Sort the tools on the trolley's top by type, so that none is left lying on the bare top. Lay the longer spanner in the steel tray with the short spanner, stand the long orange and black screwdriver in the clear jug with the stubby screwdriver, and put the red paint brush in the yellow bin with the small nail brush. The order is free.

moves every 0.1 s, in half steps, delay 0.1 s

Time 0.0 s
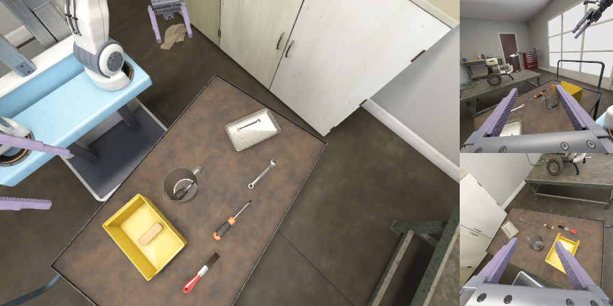C571 R433599272568573501471528409080e334563320 L466634384528507404404500472080e427570408

hold
R500504500 L500504500
R500516500e500516500 L500514500e500516500
R500532500e500532500 L500532500e500532500
R500550500e500548500 L500550500e501548502
R500564500e498556501 L500564500e504560507
R500568500e498558501 L500568500e504562507
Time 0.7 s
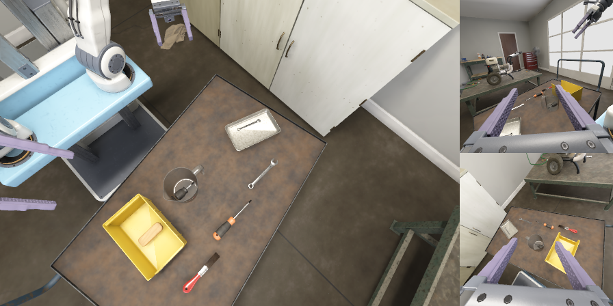C571 R433604272568573501471528409080e334569320 L466639384528507404404500472080e428576408

R500566500e498560501 L500566500e502562506
R500560500e500560500 L500560500e500560500
R500560500e500560500 L500560500e500560500
R500560500e500560500 L500560500e500560500
R500558500e500560500 L500560500e500560500
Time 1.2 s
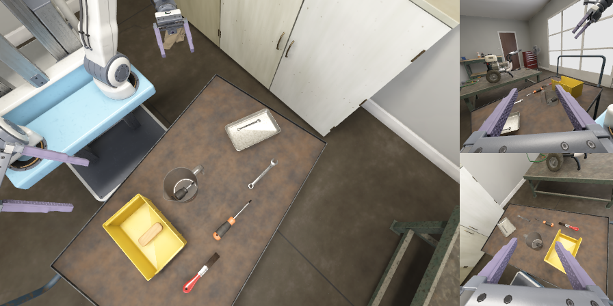C571 R433617272568573501471528409080e334580320 L466652384528507404404500472080e428588409

R500558500e500560500 L500558500e499560498
R500556500e500560500 L500556500e497558497
R500550500e502560499 L500550500e496556493
R500536500e502548499 L500536500e495544491
hold
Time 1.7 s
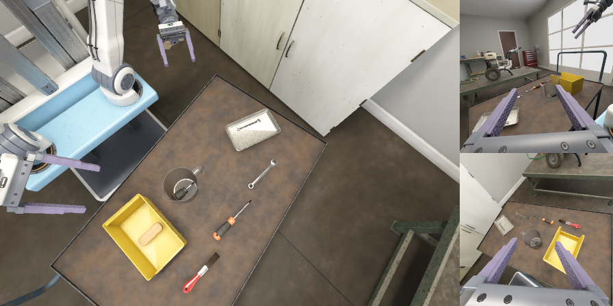C571 R433626272568573501471528409080e334589320 L466662384528507404404500472080e428597409

hold
hold
hold
L502506493505510496462
L506510485510520494500
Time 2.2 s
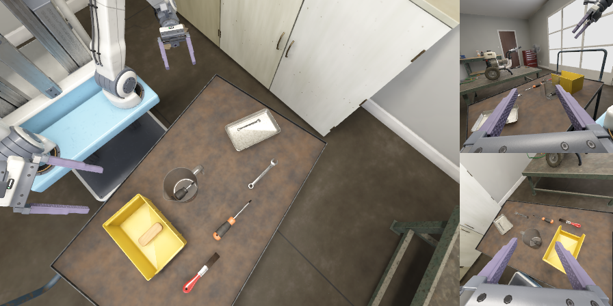C571 R433629272568573501471528409080e335593320 L466664384527507404404500473080e428600408

L511516473516532492500
L516518466519538489500
L518522462521542488500
L518522459520544486500
L521524459520546483500
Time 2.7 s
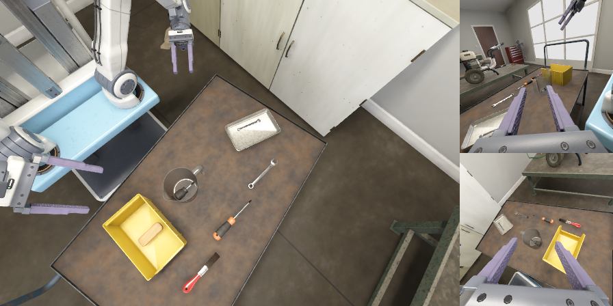C571 R433629272568573501471528409080e334593320 L469668378504518402400509497042e434601405

L521524459520546483500
L519524461518546485500
L520524462517546483500
L520522462517546483500
L522522464516546482500
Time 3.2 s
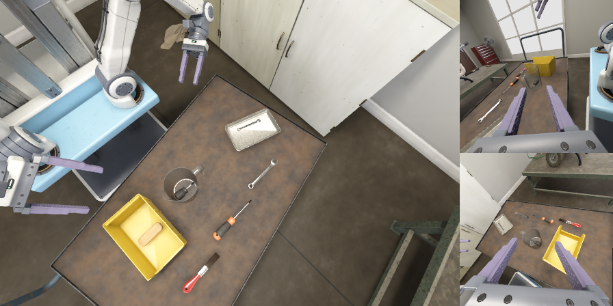C571 R433629272568573501471528409080e334593320 L472672371479529407405517526042e441602400

L522522464514548483500
L522522464514548483500
L522524464513548484500
L523524465512548483500
L523524465512548483500
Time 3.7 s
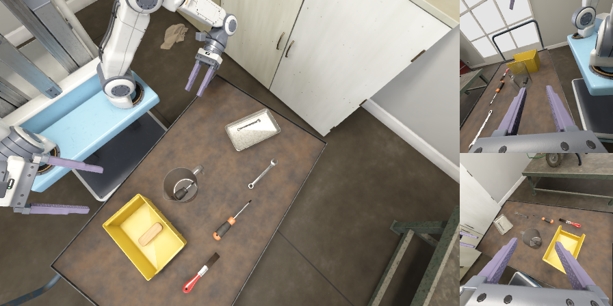C571 R433629272568573501471528409080e334593320 L477677364453543422423524559042e452605392

L524522467512548483500
L526522465509548482500
L526522465509548482500
L526522465507548484500
L526522468507550484500
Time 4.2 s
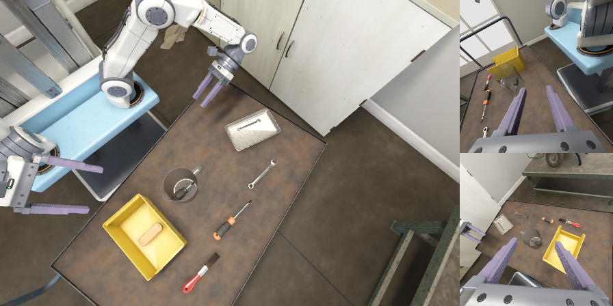C571 R433629272568573501471528409080e334593320 L482681357437553443449526582042e460609384

L527522467507550484500
L528522468507550484500
L527522467506550485500
L528520468506550485500
L528522468504550486500
